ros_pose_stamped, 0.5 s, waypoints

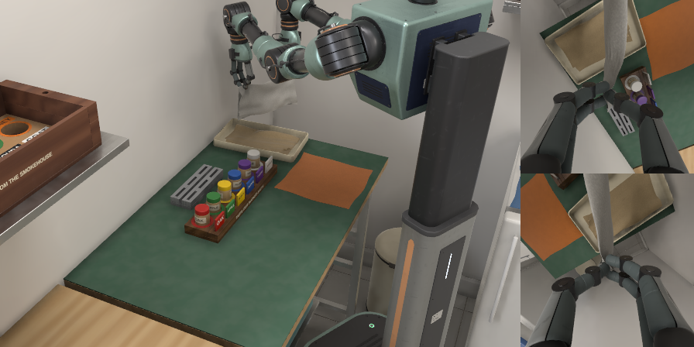R 645 -91 253, -11 5 -99, 99 0 -11, 0, tips 0 -5 142, 12 6 145, -12 5 144. L 644 98 252, -10 -5 -99, -99 0 10, 0, tips 0 4 142, 12 -5 145, -12 -7 144. Base. Camera -875 1195 1106, 67 -51 -54, -60 -80 2
right_pose: {position: {x: 0.6448, y: -0.0912, z: 0.2525}, orientation: {x: -0.708, y: -0.703, z: 0.022, w: 0.058}}
right_gripper: {position: 0.0000}
right_thumb: {thumb_x: 0.0000, thumb_y: -0.0047, thumb_z: 0.1423}
right_index: {index_x: 0.0115, index_y: 0.0060, index_z: 0.1451}
right_middle: {middle_x: -0.0115, middle_y: 0.0049, middle_z: 0.1440}
left_pose: {position: {x: 0.6442, y: 0.0979, z: 0.2519}, orientation: {x: 0.707, y: -0.705, z: -0.018, w: 0.055}}
left_gripper: {position: 0.0000}
left_thumb: {thumb_x: 0.0000, thumb_y: 0.0045, thumb_z: 0.1418}
left_index: {index_x: 0.0115, index_y: -0.0050, index_z: 0.1446}
left_middle: {middle_x: -0.0115, middle_y: -0.0067, middle_z: 0.1442}
base: {forward: 0.0000, left: 0.0000, turn_left: 0.000}

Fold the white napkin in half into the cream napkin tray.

right_pose: {position: {x: 0.6431, y: -0.0911, z: 0.2534}, orientation: {x: -0.709, y: -0.703, z: 0.022, w: 0.057}}
right_thumb: {thumb_x: 0.0000, thumb_y: 0.0111, thumb_z: 0.1333}
right_index: {index_x: 0.0115, index_y: -0.0085, index_z: 0.1383}
right_middle: {middle_x: -0.0115, middle_y: -0.0053, middle_z: 0.1388}
left_pose: {position: {x: 0.6427, y: 0.0985, z: 0.2527}, orientation: {x: 0.707, y: -0.705, z: -0.017, w: 0.054}}
left_thumb: {thumb_x: 0.0000, thumb_y: -0.0092, thumb_z: 0.1341}
left_index: {index_x: 0.0115, index_y: 0.0067, index_z: 0.1383}
left_middle: {middle_x: -0.0115, middle_y: 0.0055, middle_z: 0.1385}
base: {forward: -0.0009, left: 0.0000, turn_left: 0.001}
